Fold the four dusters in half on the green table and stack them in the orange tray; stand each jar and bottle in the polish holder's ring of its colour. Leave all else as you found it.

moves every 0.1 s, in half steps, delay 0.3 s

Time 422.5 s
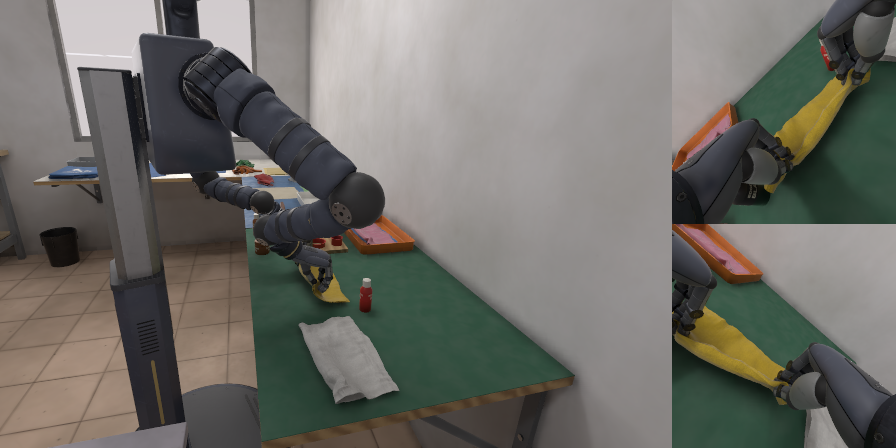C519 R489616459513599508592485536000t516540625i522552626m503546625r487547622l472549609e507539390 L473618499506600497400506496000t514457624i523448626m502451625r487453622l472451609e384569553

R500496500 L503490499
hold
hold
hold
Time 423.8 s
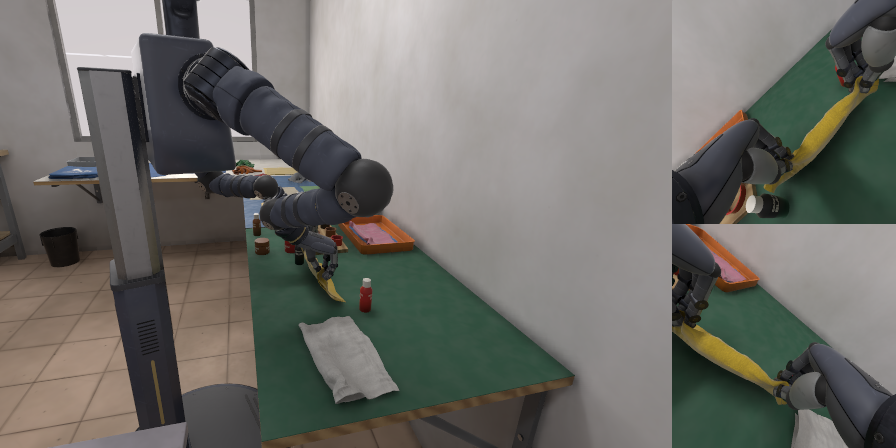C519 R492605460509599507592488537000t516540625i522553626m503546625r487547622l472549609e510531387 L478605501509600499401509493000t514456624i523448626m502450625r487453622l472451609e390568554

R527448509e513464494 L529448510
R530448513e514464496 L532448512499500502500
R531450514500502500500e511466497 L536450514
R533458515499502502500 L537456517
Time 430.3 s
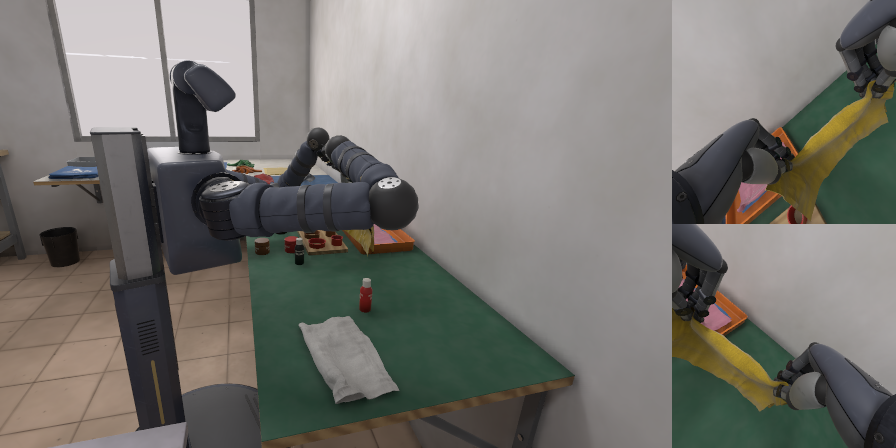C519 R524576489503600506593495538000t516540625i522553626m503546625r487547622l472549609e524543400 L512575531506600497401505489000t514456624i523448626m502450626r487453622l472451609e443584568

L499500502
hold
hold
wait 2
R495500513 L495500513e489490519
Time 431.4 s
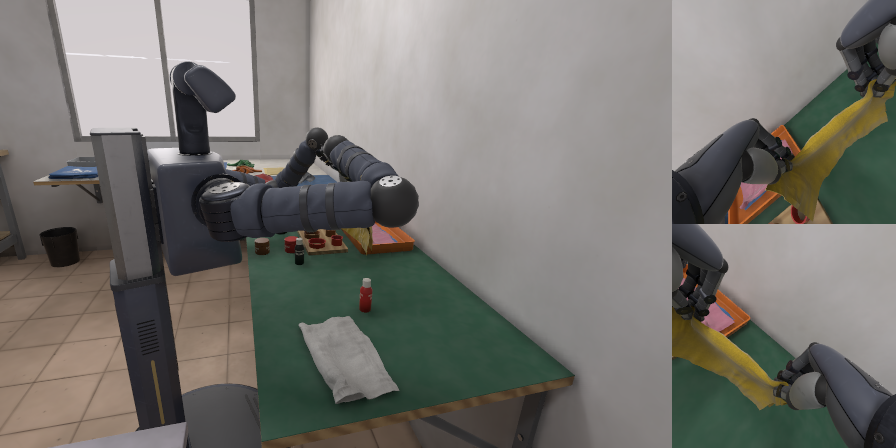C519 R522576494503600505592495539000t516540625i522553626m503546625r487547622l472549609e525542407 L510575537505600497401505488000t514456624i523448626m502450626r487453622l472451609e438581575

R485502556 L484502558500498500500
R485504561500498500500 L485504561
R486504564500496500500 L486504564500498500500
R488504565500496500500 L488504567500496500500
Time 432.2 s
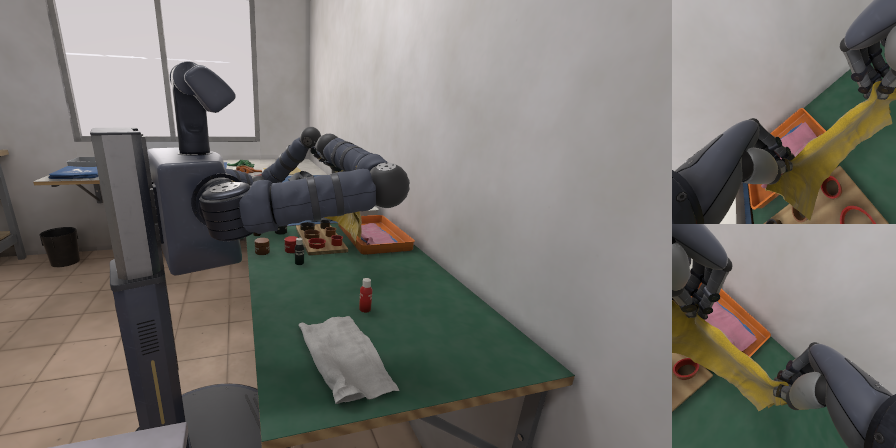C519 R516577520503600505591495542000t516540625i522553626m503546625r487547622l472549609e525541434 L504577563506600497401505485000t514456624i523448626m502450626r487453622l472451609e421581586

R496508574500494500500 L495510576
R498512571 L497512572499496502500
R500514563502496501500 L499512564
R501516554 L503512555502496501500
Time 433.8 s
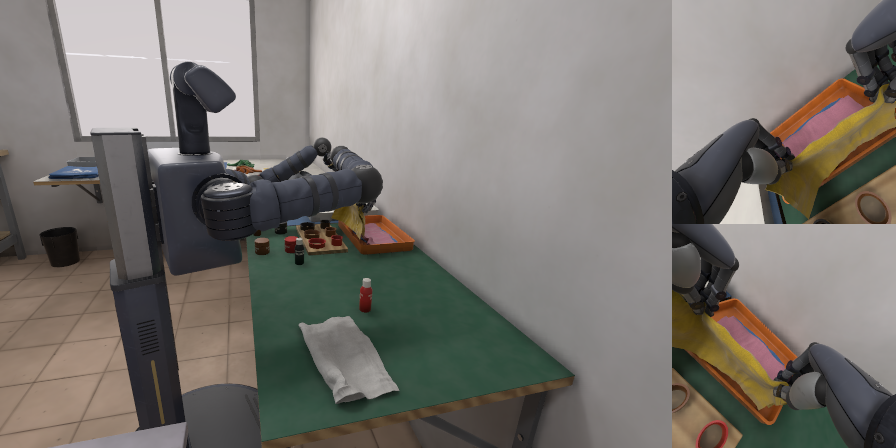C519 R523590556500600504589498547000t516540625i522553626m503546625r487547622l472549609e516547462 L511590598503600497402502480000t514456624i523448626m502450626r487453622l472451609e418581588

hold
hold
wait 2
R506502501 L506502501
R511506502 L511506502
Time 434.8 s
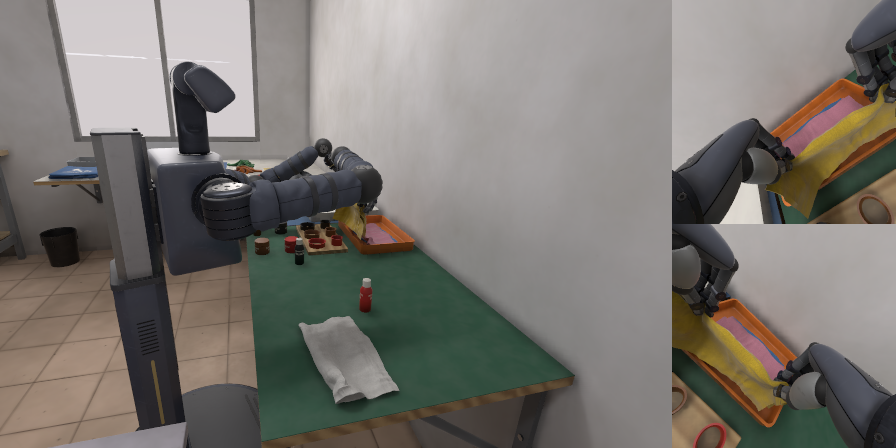C519 R525591557500600504589498546000t516540625i522553626m503546625r487547622l472549609e516548463 L513591599503600497402502480000t514456624i523448626m502450626r487453622l472451609e419581588

R519512504 L518512506
R520514505 L518514506
R520514505 L520514505
R520514505 L522514506
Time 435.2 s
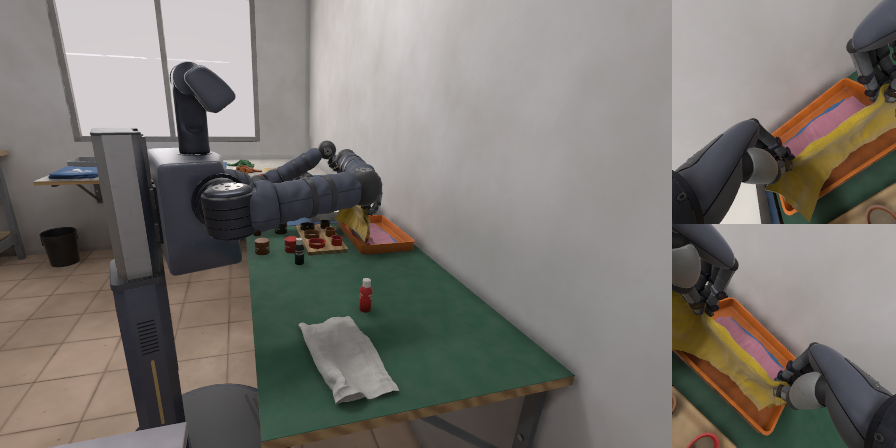C519 R529594558500600504589499546000t516540625i522553626m503546625r487547622l472549609e515550463 L517593600503600497402502480000t514456624i523448626m502450626r487453622l472451609e422581586

R520516505 L522516506
R520518505 L522516506
R520520505501500498500 L519518507
R520520505 L519520507
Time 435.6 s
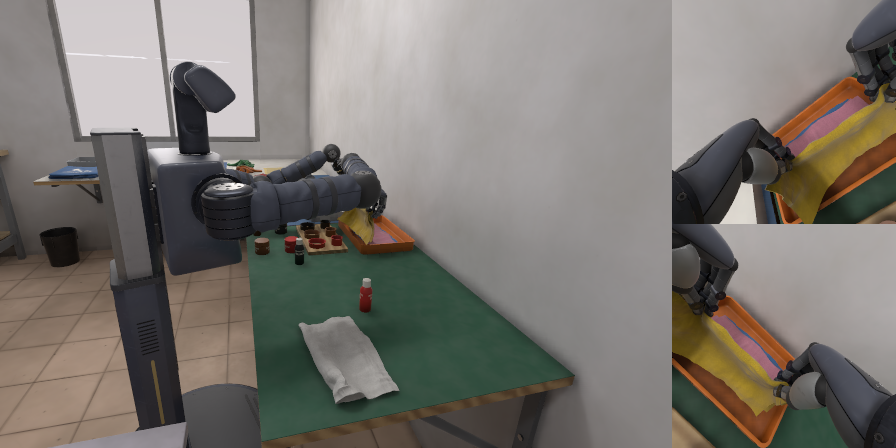C519 R534598559500600504589498546000t516540625i522553626m503546625r487547622l472549609e515552464 L523597601503600497402502480000t514456624i523448626m502450626r487453622l472451609e426581584

R522520506501500498500 L520520505501500498500
R522520506 L522520506500498496500
R520522505500500496500 L522522506
R520522505e496506507 L520522505501500498500
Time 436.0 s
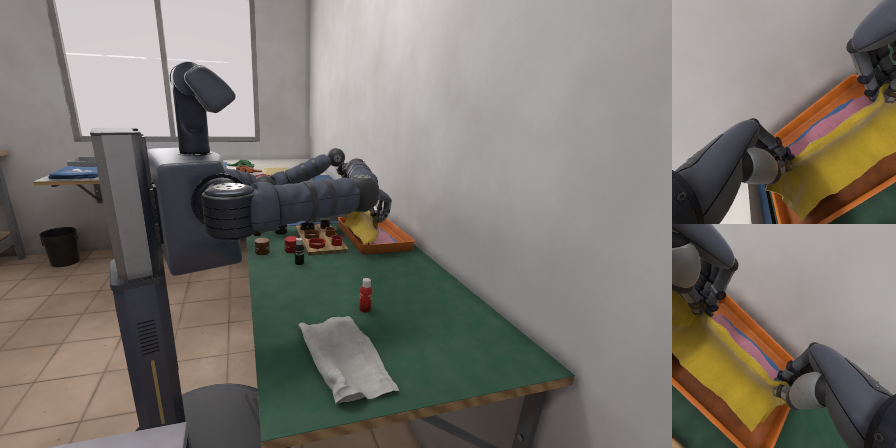C519 R538602560501600504589497546000t516540625i522553626m503546625r487547622l472549609e514555465 L527601603503600497402503480000t514456624i523448626m502450626r487453622l472451609e429581582

R520520505e495506504 L519520507502500497500
R523520504501500498500e496506507 L520522505
R520522505502500497500e496512507 L520522505502500497500
R520520505502500497500 L521520508
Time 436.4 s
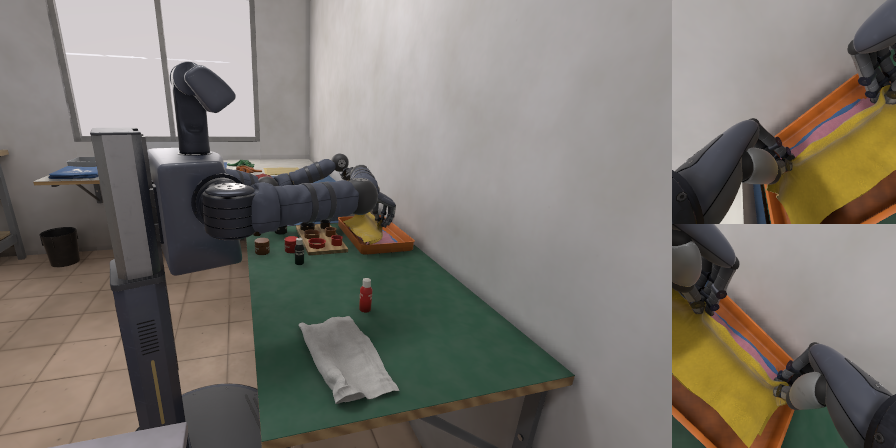C519 R543606562502600504588496546000t516540625i522553626m503546625r487547622l472549609e513557467 L531606604506600497402505480000t514456624i523448626m502450626r487453622l472451609e432581580

R520518505502500497500 L519518507502500497500
R521520503 L519520504
R519520504500500496500 L519520504500500496500
R516520505 L518518506
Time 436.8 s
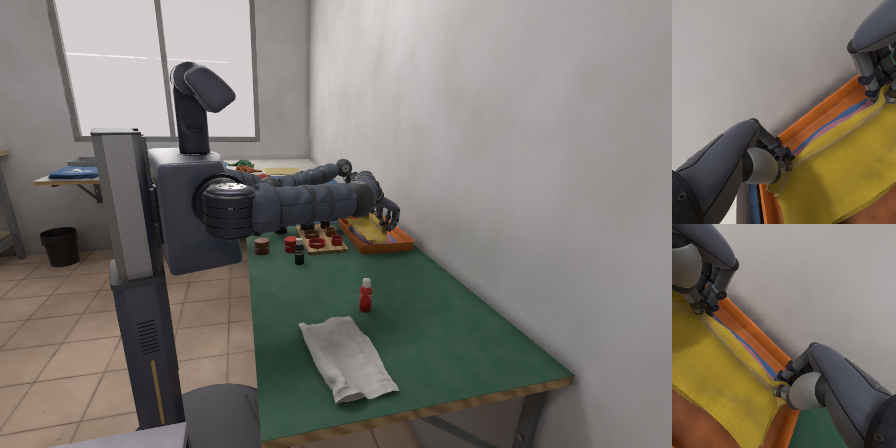C519 R548611563505600506588493546000t516540625i522553626m503546625r487547622l472549609e512559468 L536611605507600498402507480000t514456624i523448626m502450626r487453622l472451609e435581577

R516518505502500497500 L515518506502500497500
R517516503502500497500 L516516505502500497500
R514516504500500496500 L514518504502500497500
R512518503 L514516504
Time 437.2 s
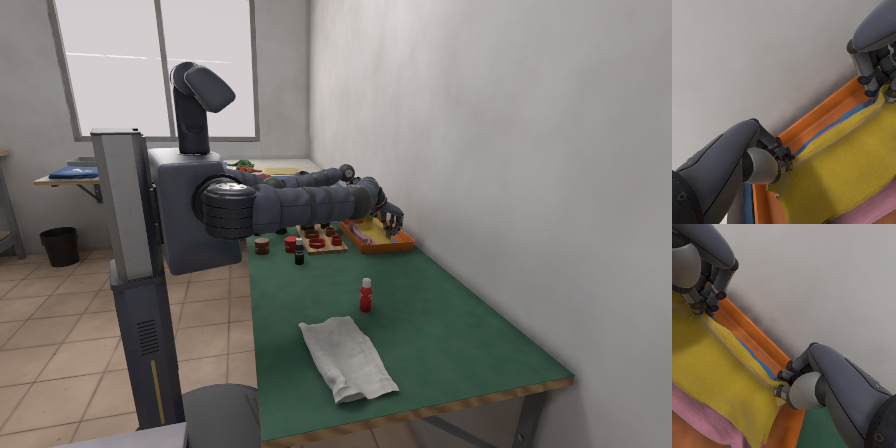C519 R552615564507600506588491546000t516540625i522553626m503546625r487547622l472549609e511562470 L540615607510599498402510480000t514456624i523448626m502450626r487453622l472451609e439580575

R512516503502500497500 L511516504500500496500
R511514502502500497500 L510514503
R509512501502500497500 L508512502502500497500
R508512502 L508508502
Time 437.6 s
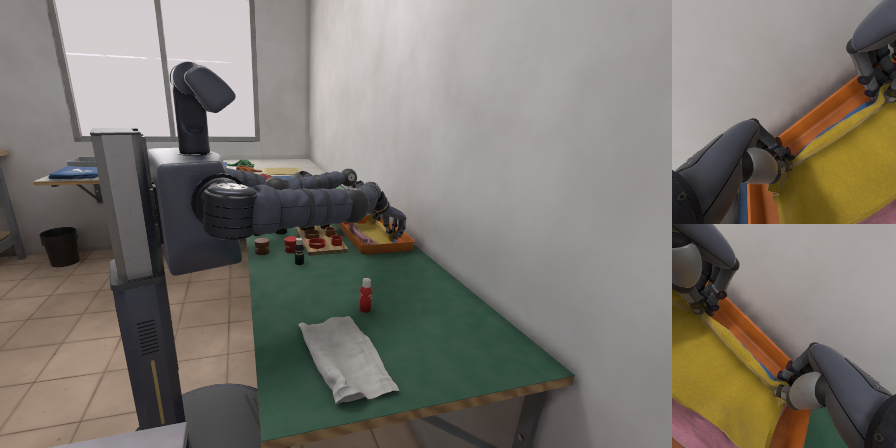C519 R555620565510599507588488546000t516540625i522553626m503546625r487547622l472549609e509564472 L543619608513599499403512480000t514456624i523448626m502450625r487453622l472451609e441580572

L503508502
L502502501
hold
hold
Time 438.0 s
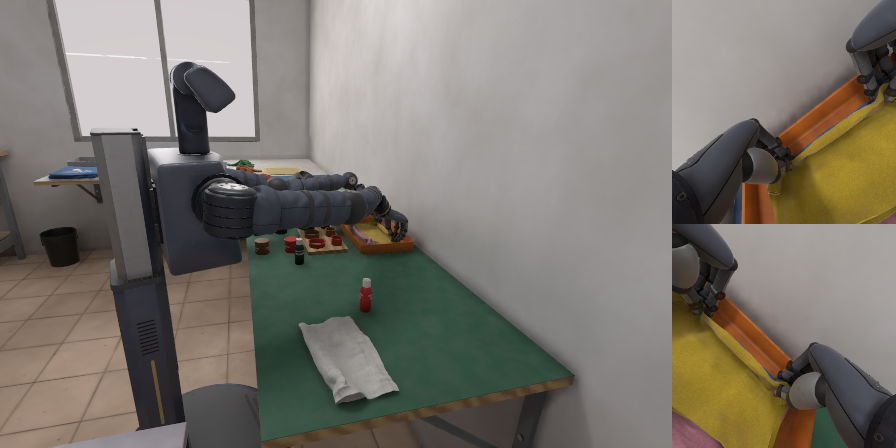C519 R556621565511599508588487546000t516540625i522553626m503546625r487547622l472549609e508566473 L545621608514599500403514480000t514456624i523448626m502450625r487453622l472451609e443579571

R501504498 L500502500
R500506500499500502500 L500504500498500503500
R500508500498500503500 L500506500
R500508500497500505500 L502506501498500503500
hold
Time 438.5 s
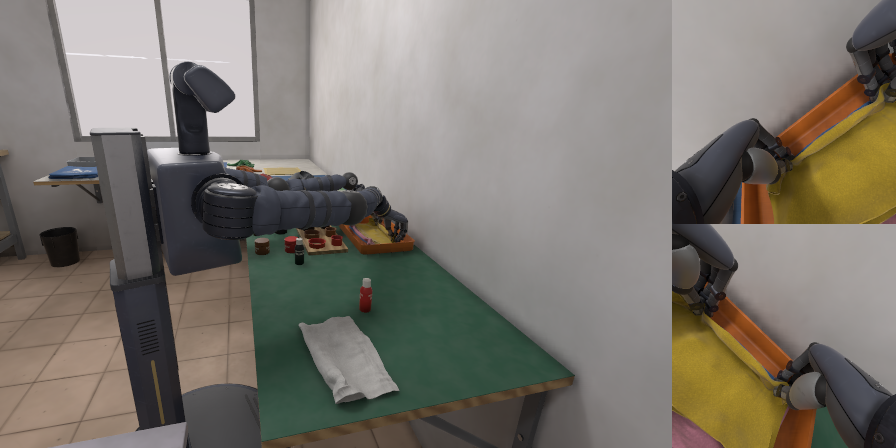C519 R556622565511599507588487546000t516541625i522553626m503546625r487547622l472549609e508566473 L545622608513599499403513480000t514456624i523448626m502450625r487453622l472451609e444579570

hold
hold
Ri496472485 Lt508458473
Rt503532483i497482492m501497497r500506500l499506501 Lt505471483i497518491m503506495r500494501l499494501
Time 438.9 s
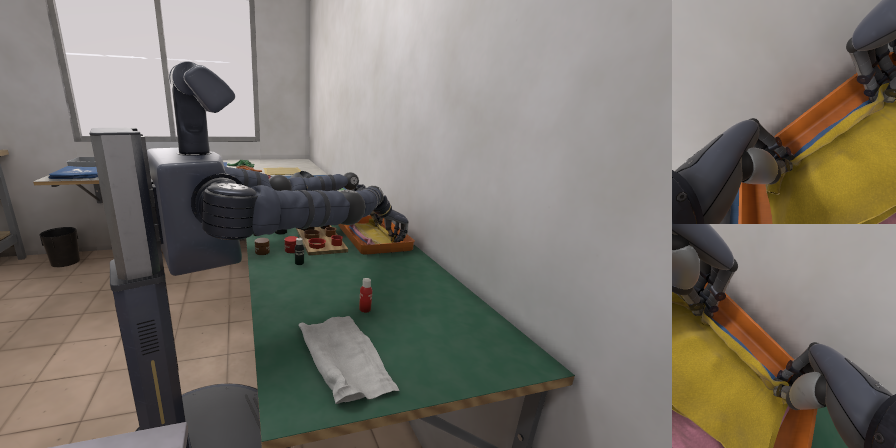C519 R556622565508599506588490546000t516541625i522553626m503546625r487547622l472549609e507566474 L545622608511599498403511480000t514456624i523448626m502450625r487453622l472451609e445577569

Rt500504496i499504499m501512500r500513501l499514501 Lt502498496i498495499m502491499r499482502l498486501
Rt499483500i499516499m499524502r500522500l500521500 Lt501519500i499483499m501481500r500481500l500479500
Rt499478500i499518499m500520500r500517500 Lt503523501i500481500m501484500l501481499
Rt499474501i499516498m501517500r501509499l501508499 Lt502525502i500482499m501485500r501492498l501489499
Ri500507499m501506499r500506499l501506499 Lt500511501i500493500m501493500r500493499l501494499
Rt500497500i500501500 Lt500502500i500499500m500497500r500495500
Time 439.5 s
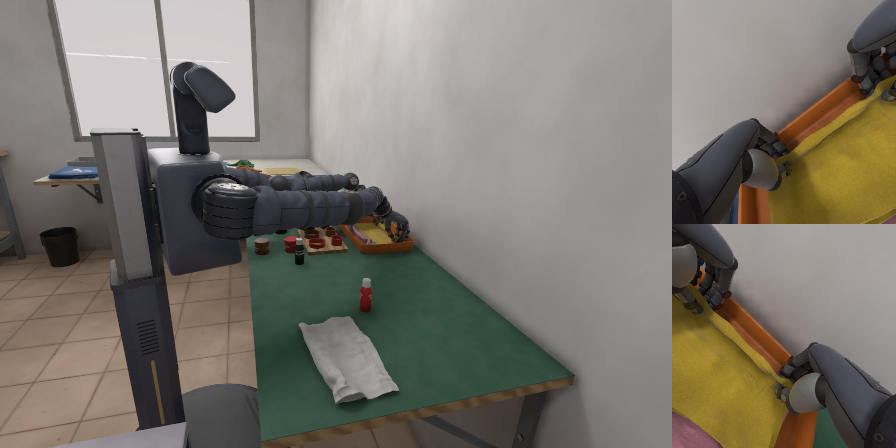C519 R557623565508599506588490546020t515531624i521566626m503566626r487566622l471568610e507567474 L545623608511599498403511480019t515469624i521435625m503435625r487435622l472432610e445577570

Rt500503501i500498501
Rt501510500i500499500m500499500r500498500l500498500 Lt500498500m500501500
Rt501517497i500495499m500497499 L500498500
R500498500t502522495i500492498m500494499r500496500l500496500
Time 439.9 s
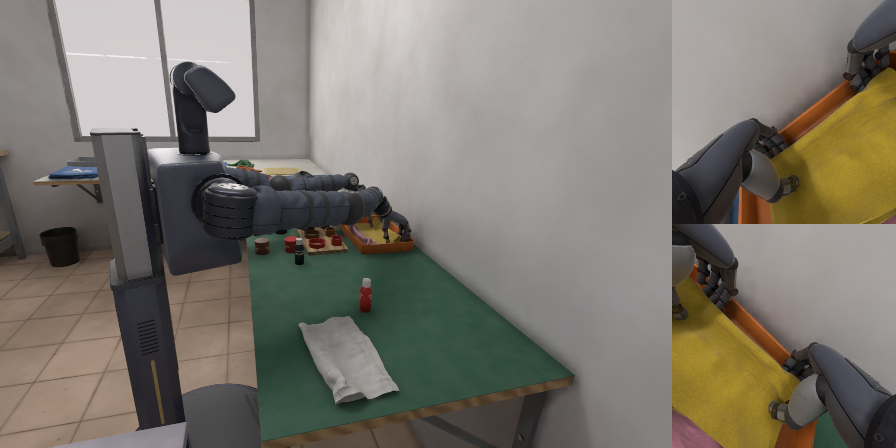C519 R556623565508599506588490546038t515519624i521572625m504572625r487571621l472573609e507566474 L545623608511599498403511480036t515479624i521428625m504428625r487428622l473426609e445577570

Rt499496501i500500501m500500501r500502500l500502500
R500498500i500503501m500502501 L498498499
Rt499485503
L500498500
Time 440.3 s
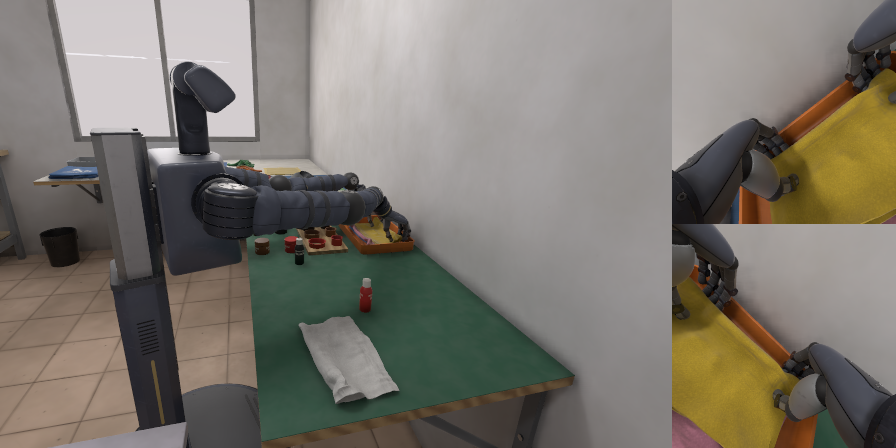C519 R556623565508599506588490546015t516537621i521566624m504568625r487568621l472570609e507566474 L545622608511599498403511480035t515478624i521428626m504429625r487428622l473426609e445577570

R500498500
R501494498 L501494498
R498490499 L500492500
R498488499 L499490502
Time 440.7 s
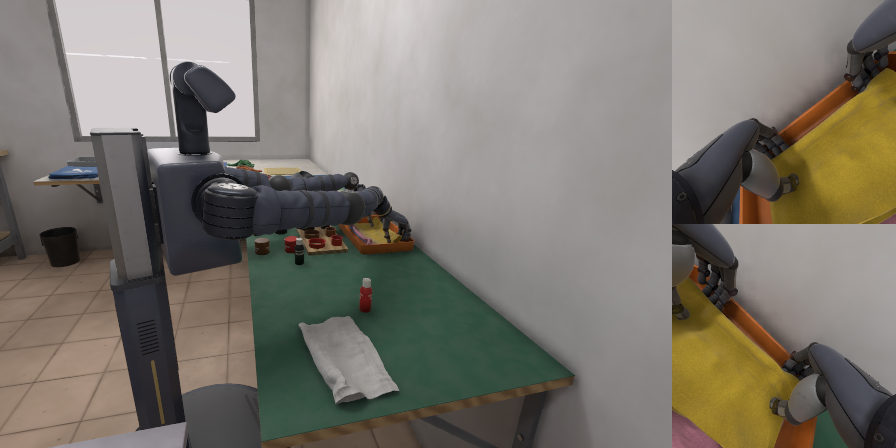C519 R556622565508599506588490546034t515523624i521571625m504571625r487571621l472573609e507566474 L545622608511599498403511480035t515478624i521428626m504429625r487428622l473426609e445577570

R501488498 L498488499
R501488498 L500486500
R500486500 L500486500
R500484500 L501482498
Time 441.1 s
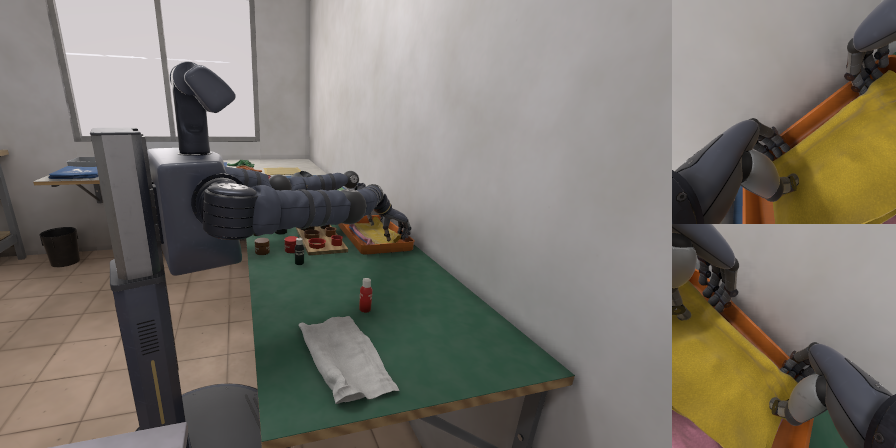C519 R556620565508599506588490546034t515522624i521571625m504571625r487571621l472573609e507565473 L545620608512599498403511480035t515478624i521428626m504429625r487428622l473426609e445576570

R500482500 L498482499
R500482500 L498482499
R500482500 L500484500
R500488500 L500488500
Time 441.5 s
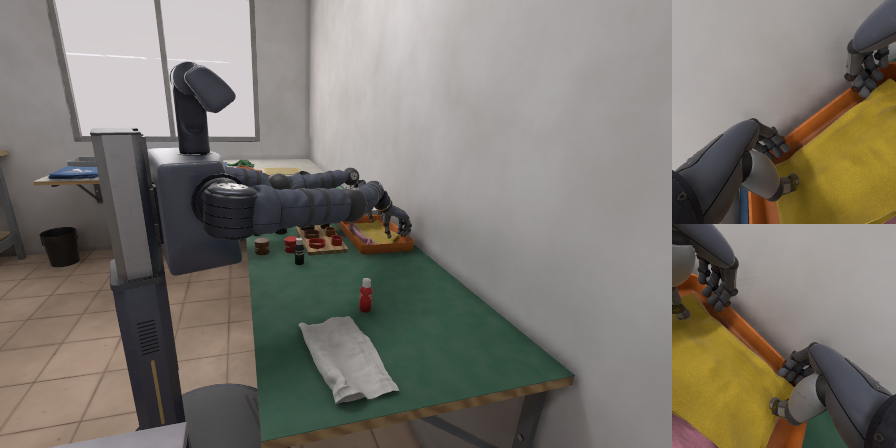C519 R556617565508599506588490546034t515522624i521571625m504571625r487571621l472573609e508564473 L545616608512599499403511480035t515478624i521428626m504429625r487428622l473426609e444575571

hold
hold
hold
R492486498 L492482498501500503500i500501500l500501500
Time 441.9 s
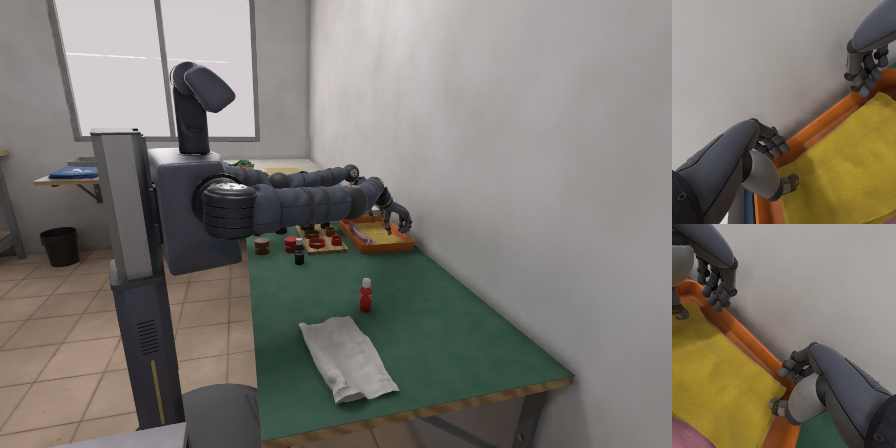C519 R557614565508599506588490546034t515522624i521571625m504571625r487571621l472573609e508562473 L545614608511599498403511480035t515478624i521428626m504429625r487428622l473426609e444575571

R486470496t500501500e511478490 L482460494t500499500r500501500
R480458495501500503500e513470487 L476450493t500495499i500503499m500501500
R476458493t500502500i500499500m500499500r500499500l500499500 L472452493499500502500t499500500i500501500m500499500l500501500
R477462491t500501500 L467458490t500495499i500503499m500501500
R474462489499498502500 L462464482499498502500t500502500i500499500m500499500r500501500e461508531
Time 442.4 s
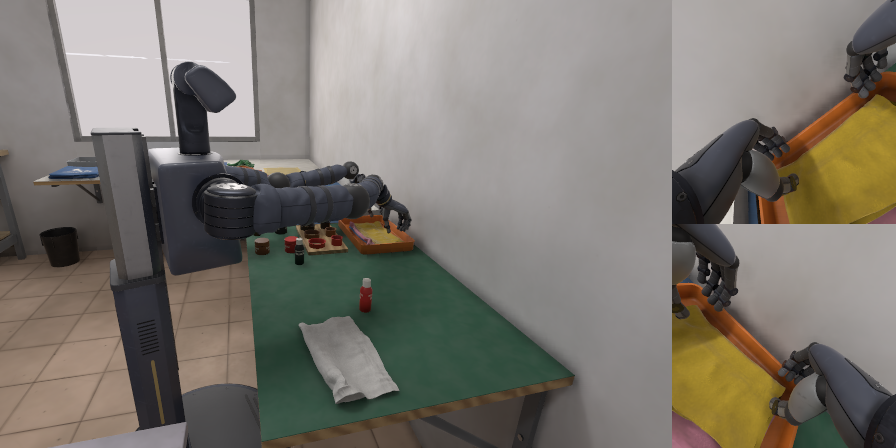C519 R555610565508599506588490546034t515523624i521571625m504571625r487571621l472573609e510558471 L542608607510599499402510480034t515478624i521429626m504429625r487428622l473427609e441576574

R468464483498496503500m500499500 L452468474498496503500t500495500i500502500m500501500e455514529
R461464475498494503500t500501500i500499500r500499500 L444468465498494503500t500501501i500499501m500502501l500501500
R457466463499490502500 L439468455499490502500t500495500i500502500m500501500
R455464455501488503500l500499500 L435468445499488502500t500502500i501500500m500502500r500501500
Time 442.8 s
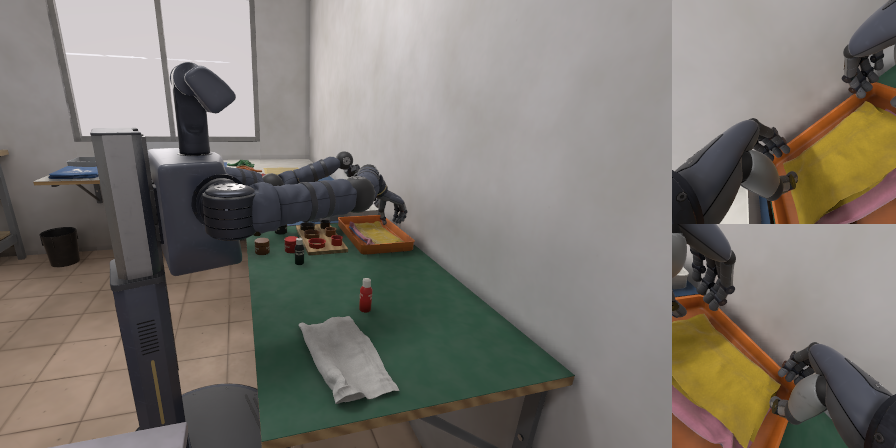C519 R548600562506600506588492548032t515524624i521570625m504570625r487571621l472573609e513554467 L533599603509600498403508479030t515475624i521431625m504429625r487430622l472427609e432578581

R454468448500484504500m500499500 L433472437498486503500i501500500
R456470441498482503500r500499500 L433476433498484503500t500502500i500499500l500501500
R461476436499482502500t500505499i500497499m500498499e525482429 L438480429498484503500
R467482434499482502500t500501500i500499500m500499500 L444484425499484502500i499500500
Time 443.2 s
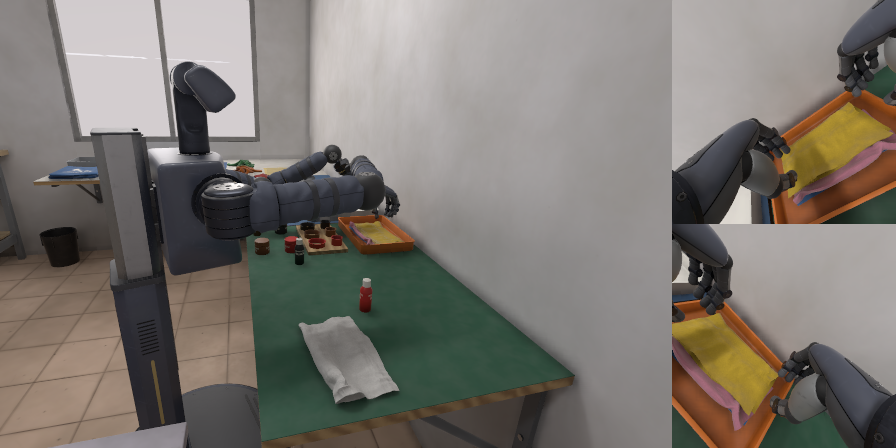C519 R538593553504600506583493555030t515525624i521569625m504570625r488570621l472572609e520550455 L519592592508600499405507470028t515474624i521432625m504431625r487431622l472428609e422584585

R480490435498482503500 L456492425499486502500
R491496437498484503500i500501500m500501500l500499500 L466498424498488503500r500501500
R497500438499486502500m501500500 L473500424498488503500t500496500i500502500m500501500
R499500434499488502500m500499500 L475500420499488502500t500501500i501500500m500499500
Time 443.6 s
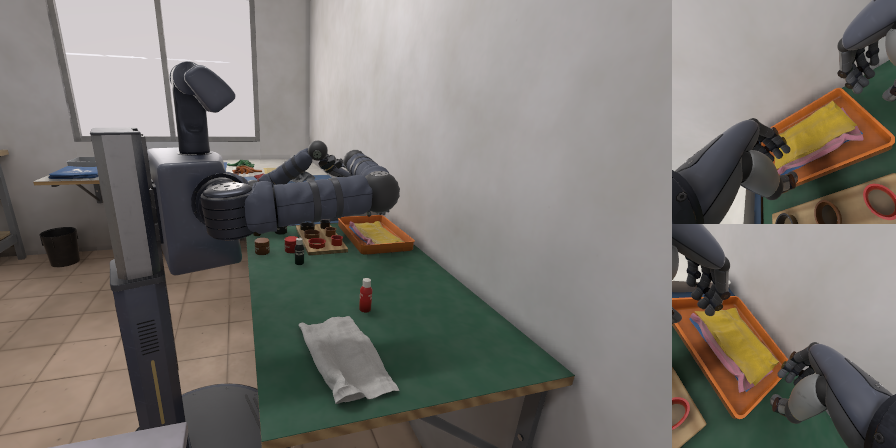C519 R531589540503600506576494565026t515527624i521568625m504568625r488569621l472572609e525548439 L507589578507600500409507460029t515475624i521431625m504431625r487431622l472429609e417587586

R500500433499488502500m500499500 L474498418499488502500t500501500m500501500e523492493
R500500433499488502500i500502500m499500500 L475498416499490502500t500501500i501500500l500501500e523466504
R501500431499488502500i500499500 L478500415499490502500i500501500e529450506
R501500431499488502500 L479502413499490502500e537448501
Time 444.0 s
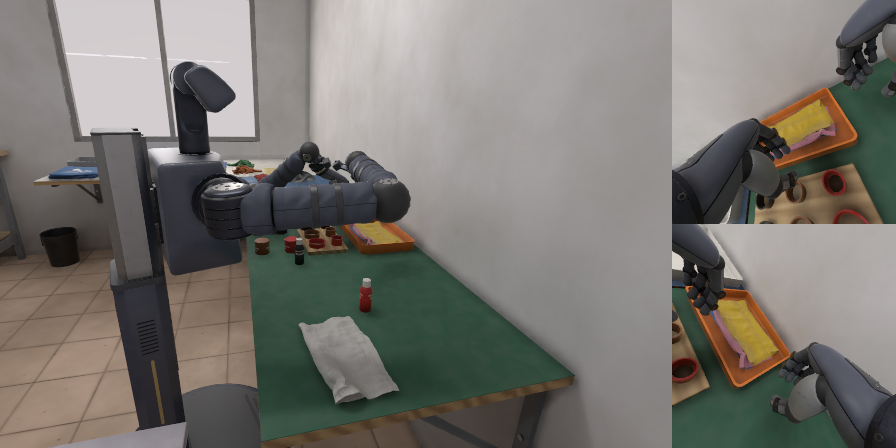C519 R530589524501600506568495573027t515526624i521568625m504568625r488569621l472571609e527549423 L500589558506600499414505450028t515474624i521432625m504431625r487432622l472429609e421588583

R502500429499490502500 L482500413499490502500e547442491
R502502429499490502500m501499500r500499500l501499500 L484500412499490502500e554438483
R502500429500490500500t500504499 L486500413499490502500e557436478
R504500430500492500500t499500500e481500426 L490502415497492501500e558438469
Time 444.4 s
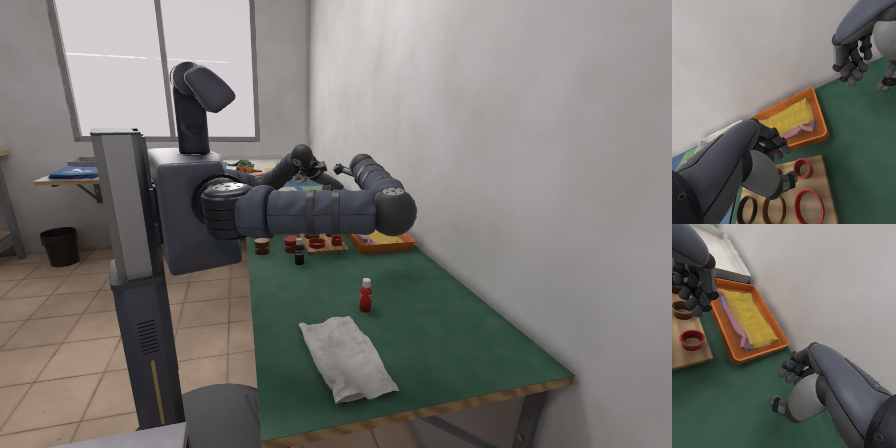C519 R530589511500600506562496578027t515526624i521568625m503568625r488569621l472571609e526551406 L496589541506600500417505444027t515474624i521433625m504432625r487432622l472430609e429577583

R503500432499492502500 L492500414497492501500e560442457
R504502435499492502500t500498500 L493500417499492502500e560438449
R503502437500492500500t500499500 L496502421500492500500e556440445
R503502439500494500500 L498502425500492500500
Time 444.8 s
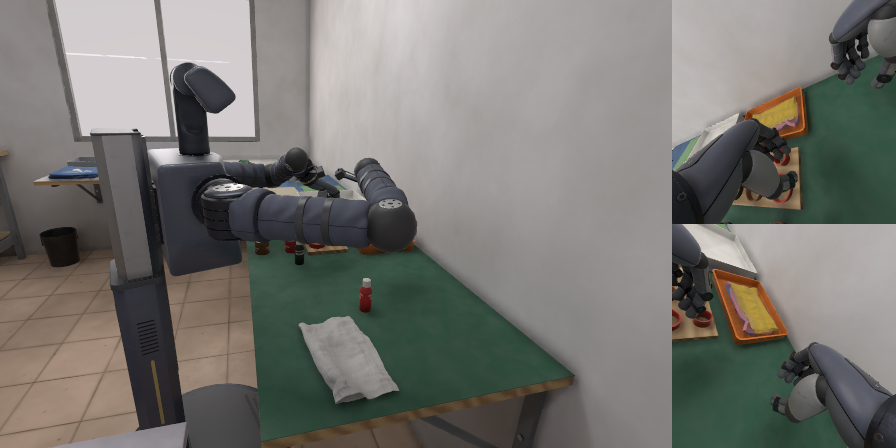C519 R531589495499600505557496582025t515527624i521567625m504567625r488568621l473570609e521551390 L493589522505600500421504438027t515474624i521433625m504432625r487432622l472430609e442563576

R503502444499494502500 L499502430499494502500e542448444
R503502448499494502500 L502502434497496501500e534442446
R504500454500496500500 L503500439498496499500e529450447
R503500460 L503500448500496500500e524458447
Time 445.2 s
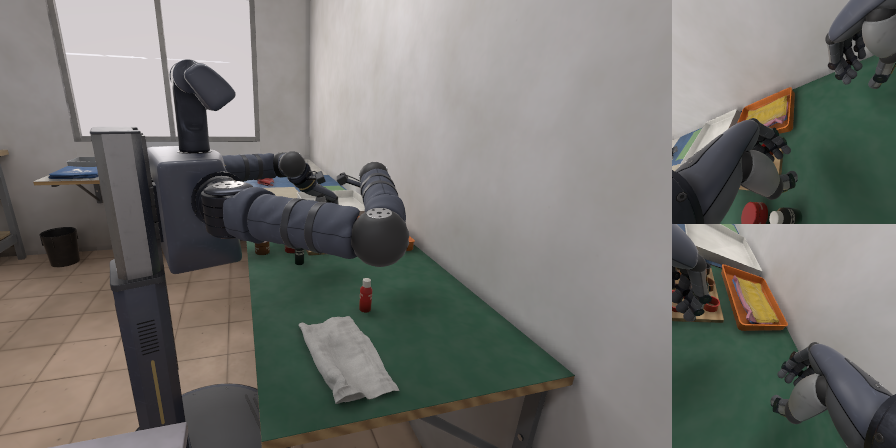C519 R531589481499600505552496585027t515526624i521567625m504567625r488568621l473570609e514552376 L492590505505600500425504434027t515474624i521433625m504433625r487432622l472430609e453551564

R501502475500498500500 L501500470e513476470
hold
hold
hold
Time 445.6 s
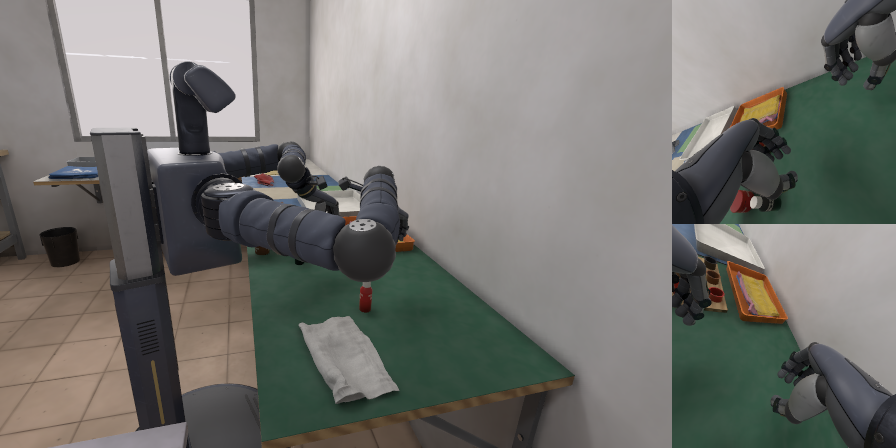C519 R532590471498600506549496587027t515526624i521567625m504567625r488568621l473570609e508553368 L493590492505600500427504431027t515474624i521433625m504433625r487432622l472430609e458542554

L498500499
hold
hold
R500498500
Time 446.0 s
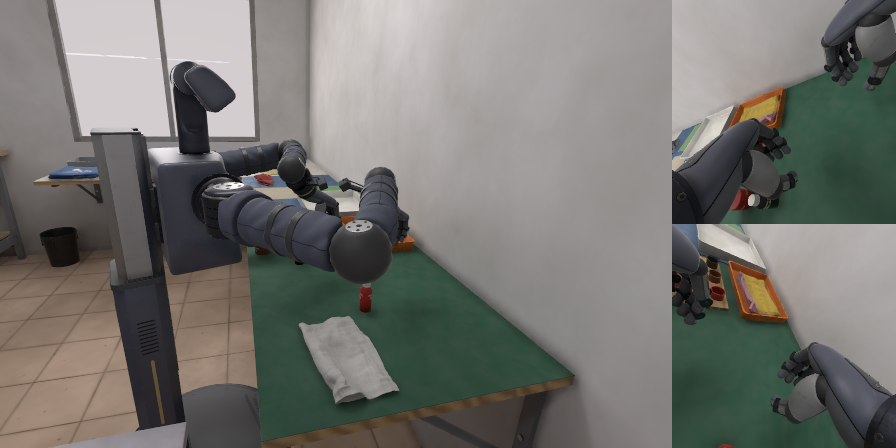C519 R532590471498600505549496587027t515526624i521567625m504567625r488568621l473570609e508553369 L493590492505600500427504431027t515474624i521433625m504433625r487432622l472430609e458542554

hold
hold
hold
B500500497
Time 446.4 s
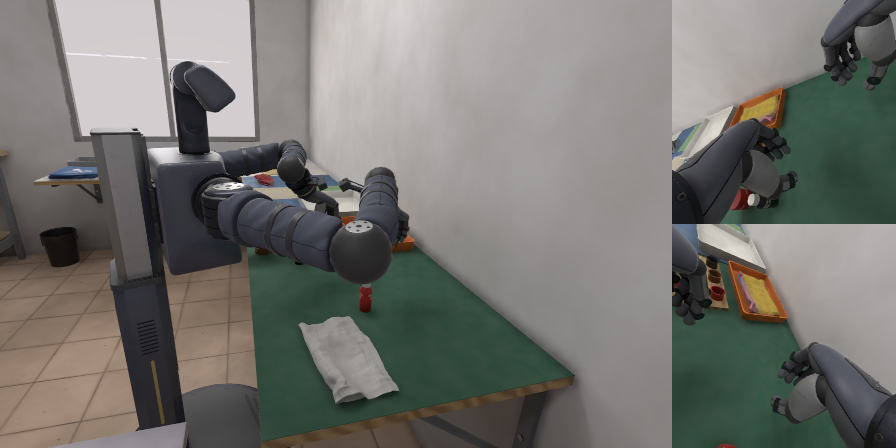C519 R532590471498600505549496587027t515526624i521567625m504567625r488568621l473570609e508553368 L493590492505600500427504431027t515474624i521433625m504433625r487432622l472430609e458542554

B500500489
B500500477
R499500497 B500500465
R500500496 B500500454
B500500445
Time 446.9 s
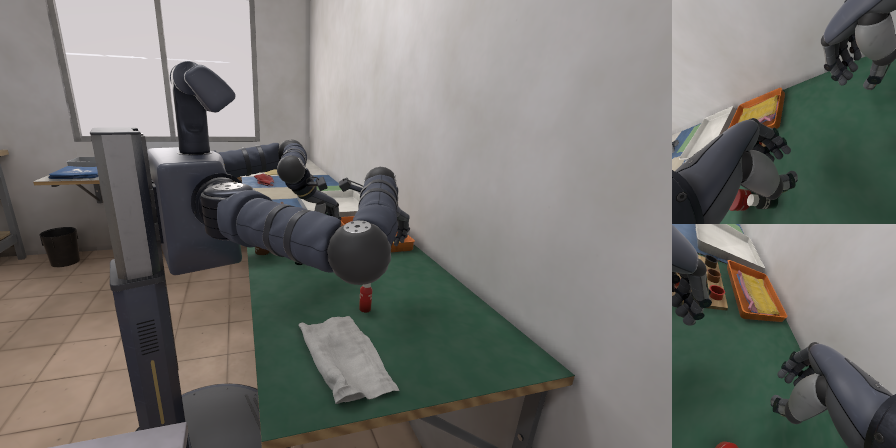C519 R532590468498600505551496586027t515526624i521567625m504567625r488568621l473570609e505553365 L493590490505600500426503433027t515474624i521433625m504433625r487432622l472430609e461542552

R499500497 L501500498 B500500437
B500500431
L499500497 B500500427
B500500425
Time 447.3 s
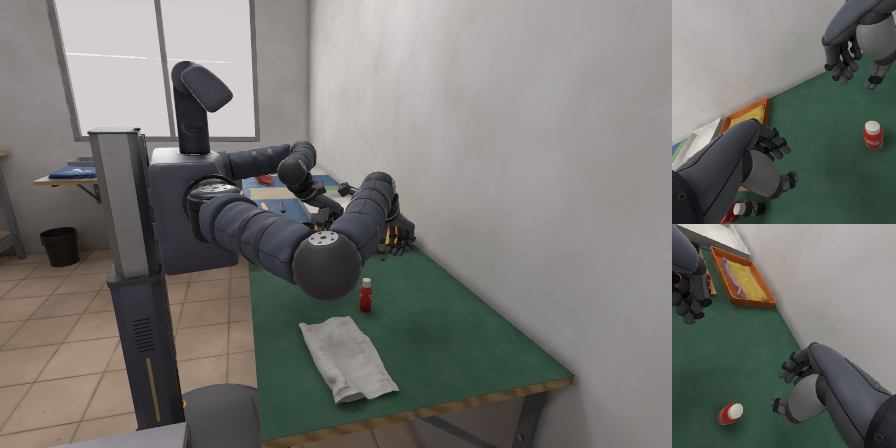C519 R532590448499600505563496577027t515526624i521567625m504567625r488568621l473570609e488553349 L497590476505600499417503445027t515474624i521433625m504433625r487432622l472430609e476542540

B500500424
B500500425
B500500428
B500500434
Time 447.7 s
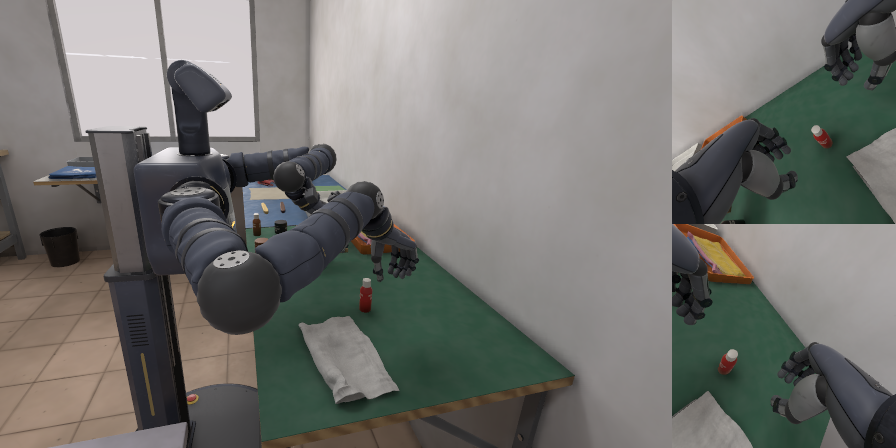C519 R526590418501600506579496561027t515526624i521567625m504567625r488568621l473570609e460553332 L498590453504600498406503465027t515474624i521433625m504433625r487432622l472430609e492542521

B500500441
B500500449
B500500458
B500500469
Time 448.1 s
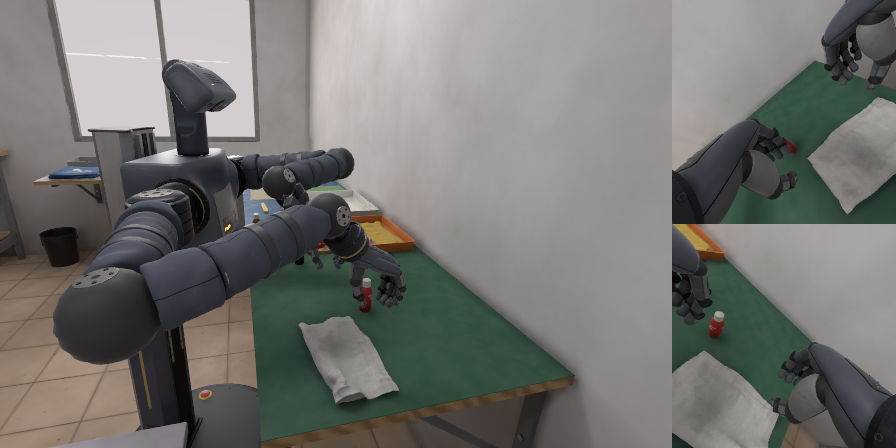C519 R514590392502600505590496543027t515526624i521567625m504567625r488568621l473570609e432553322 L494590432504600497401504486027t515474624i521433625m504433625r487432622l472430609e503542500

R502500502 B500500481
R503500504 L501500504
hold
L503500504
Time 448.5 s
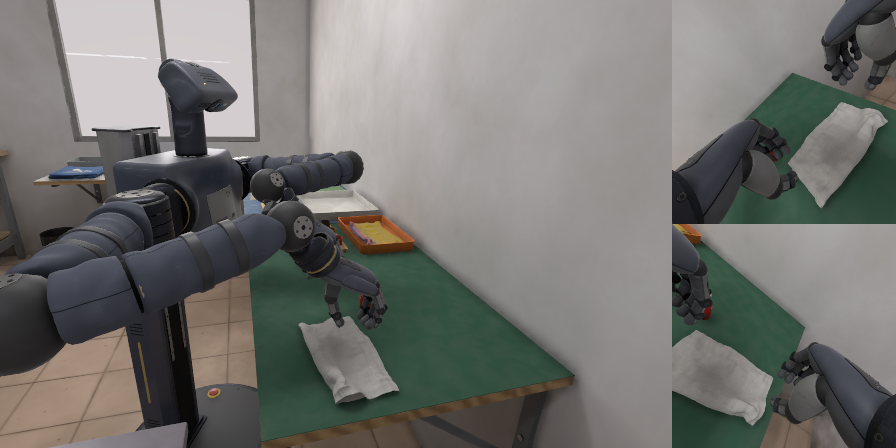C519 R505590379502600505595496532027t515526624i521567625m504567625r488568621l473570609e418553319 L490590421504600497400504498027t515474624i521433625m504433625r487432622l472430609e506542490

hold
hold
hold
R498512502500500498500t500499500i500501500m500501500r500501500l500501500 L496514501e498488498
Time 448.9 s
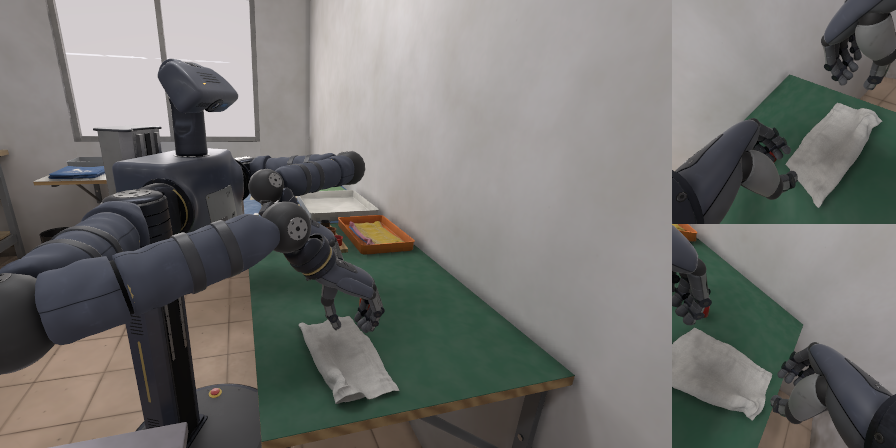C519 R505590379502600505595496531027t515526624i521567625m504567625r488568621l473570609e418553319 L491590422504600497400504498027t515474624i521433625m504433625r487432622l472430609e506542490

R495526503501498496500t500498500i500502500m500502500r500502500l500502500 L490528502r500501500e495480495
R493534504503498495500 L486534501e494480491
R493536504501498496500t500498500i500502500m500503500r500503500l500503500 L485536499500498500500e493484485
R493540506501498494500 L485540499e494498483
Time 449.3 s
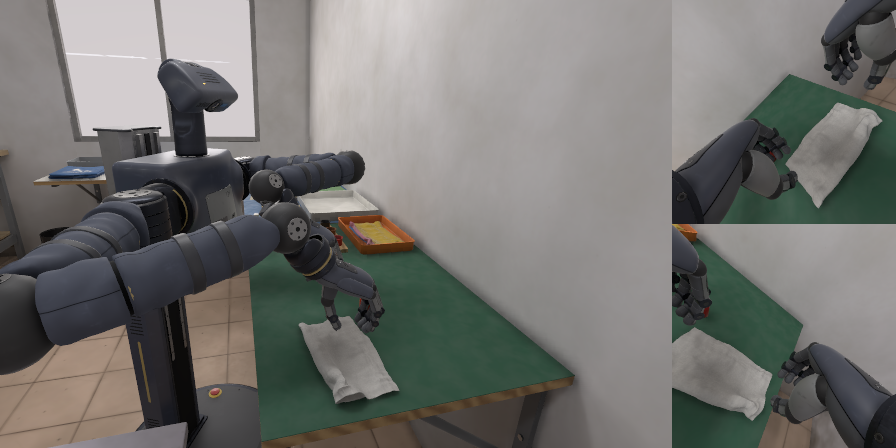C519 R505593380504600505595495532028t515525624i521568625m504568625r488569621l473571609e417554319 L490593422504600497400504498027t515474624i521433625m504433625r487432622l472430609e506540490

R493542506503498493500t500498500i500503500m500503500r500503500l500503500 L486544501
R493542506503498493500 L486546501
R493542504t500498500 L486544501l500501500e501544485
R492542502501500496500l500501500 L488542500500498500500t500495500i500502500m500501500e504558491
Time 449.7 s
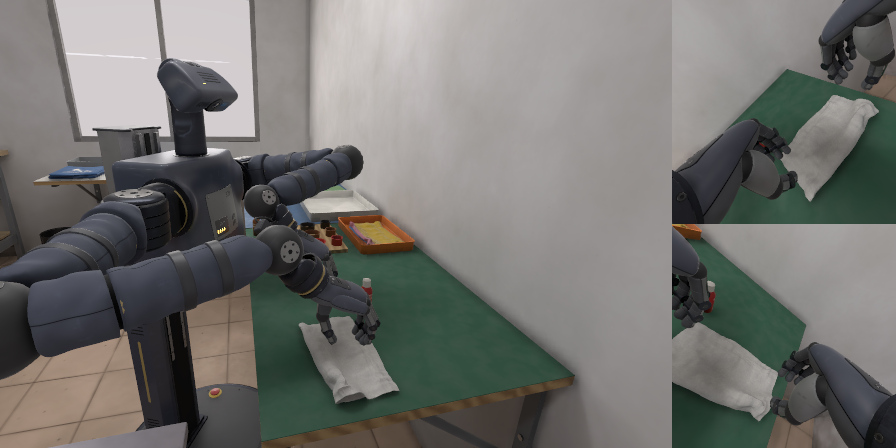C519 R504601381508599507594490533033t515523624i521570625m504571625r488572621l473574609e414556319 L486602421504600497400504497027t515474624i521433625m504433625r487433622l472430609e505540486

R495540503501500496500 L492542500t500501500i499500500m500499500e503562493
R496538503e500506500 L496538501t500495499i500503500m500501500e502562500
R500534502e504508501 L498534500t500502500i500499500e500558502
R502532502 L498532500m500501500e499556504
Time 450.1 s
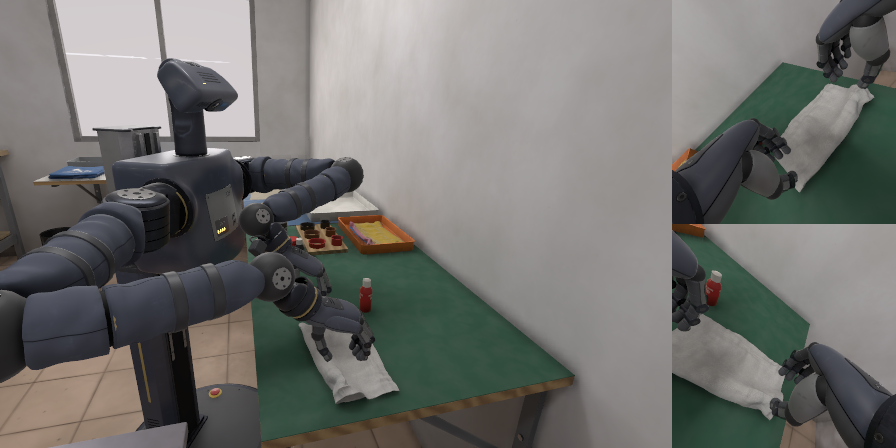C519 R502611381511599508593487534036t514522624i521572625m504572625r487573621l473575609e412558319 L484612421504600497400504496024t515472624i521434625m504433625r487433622l472431609e505552484

R500530500 L498532500e497554505
R500528500 L500530502e497544507
R498526500 L500526502e495536503
R498522500 L500522500500500498500e497530505
